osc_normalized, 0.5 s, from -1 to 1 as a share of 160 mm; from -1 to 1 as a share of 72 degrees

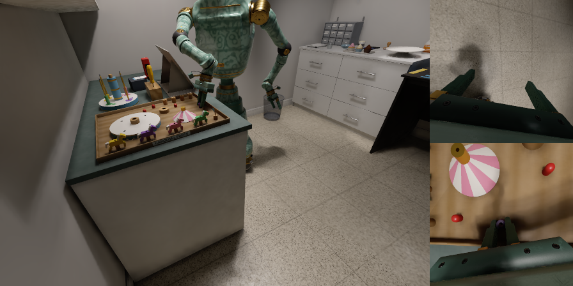R 574 18 827, 31 -20 -93, -51 -86 1, 17. L -124 393 538, 8 46 -89, 84 45 31, 110. Base. Camera 1484 435 1233, -78 -30 -55, -32 95 -6

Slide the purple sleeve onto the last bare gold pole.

[0.016, -0.123, 0.229, 0.000, 0.000, -0.034, 0.78, 0.000, 0.000, 0.000, 0.000, 0.000, 0.000, -1.00, 0.000, 0.000, 0.000]
